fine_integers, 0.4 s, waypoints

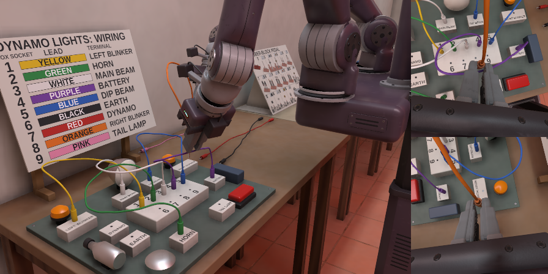R 414 199 187, 0 56 -83, 100 0 -1, 10. L 243 433 192, 54 -21 -82, -35 -94 1, 10. Base. Camera -211 999 468, 56 -76 -34, -80 -60 0
41406,19876,18735,-18808,-18760,-5734,1036,24282,43292,19203,28416,-5145,8983,1048,0,0,0

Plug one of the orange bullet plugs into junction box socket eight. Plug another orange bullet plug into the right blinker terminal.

41222,23477,11735,-18705,-18723,-5896,0,25681,43086,12203,28531,-5018,8923,45,78,-66,1
